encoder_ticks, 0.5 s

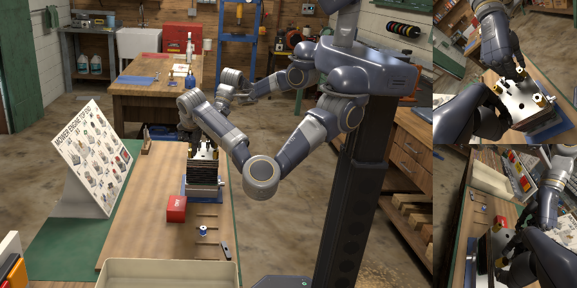R joints 43 62 -75 117 65 -78 8, 400 -43 193, 0 0 -100, 54 84 0, 14, tips 15 26 124, 15 68 125, 7 43 74, -10 40 66, -22 39 60. L joints 30 65 -64 87 85 -83 -38, 475 39 192, -1 0 -100, -7 100 0, 0, tips 15 -39 123, 19 -44 120, 7 -45 63, -10 -42 56, -22 -42 51. Torso joints 643. Base. Camera 457 1158 722, -5 -91 -41, -100 2 6
2535,2751,1197,3381,2784,1160,2137,14,15,26,124,15,68,125,7,43,74,-10,40,66,-22,39,60,2390,2786,1321,3036,3014,1102,1620,0,15,-39,123,19,-44,120,7,-45,63,-10,-42,56,-22,-42,51,643,0,0,2048

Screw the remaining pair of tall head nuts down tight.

2517,2798,1264,3357,2866,1127,2101,14,14,26,125,15,67,125,6,44,74,-10,40,66,-21,39,59,2387,2789,1325,3025,3004,1113,1629,8,14,-27,123,16,-66,125,6,-44,71,-10,-40,63,-21,-39,57,643,0,0,2048
